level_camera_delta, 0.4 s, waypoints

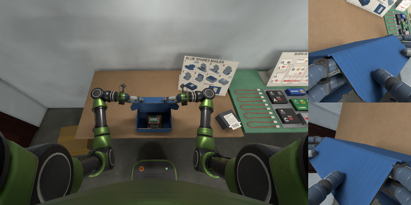R 81 686 409, -79 59 19, 62 71 34, 43, tips 0 -31 145, 12 30 147, -12 29 146. L -93 685 410, 79 58 19, 61 -72 -34, 37, tips 0 27 144, 12 -29 146, -12 -26 145. Base. Head 0 60. Camera 1770, 0 87 50, 100 0 0

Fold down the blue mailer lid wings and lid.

R508496488506513462515t500491500i500509500m500506501 L493497487506488539516t500510501i500493500m500491501 B500500500
